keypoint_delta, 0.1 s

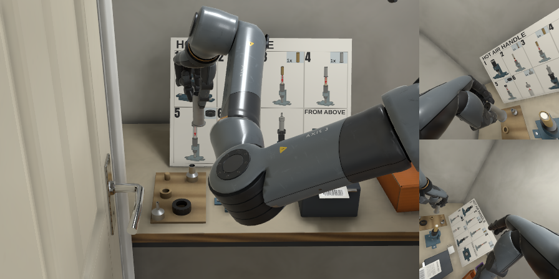R 292 434 1255, 0 100 0, -55 0 84, 96, tips 17 -13 122, 29 106 123, 6 107 125, -18 107 121. L -26 656 1241, -2 100 4, 37 4 -93, 15, tips 17 -31 124, 25 -63 125, 6 -62 125, -13 -42 57. Camera 909, 0 52 85, 100 1 0

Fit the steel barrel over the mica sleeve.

R501500500 L545482494495500512506501486t501486496i499507498m500507497r500499499
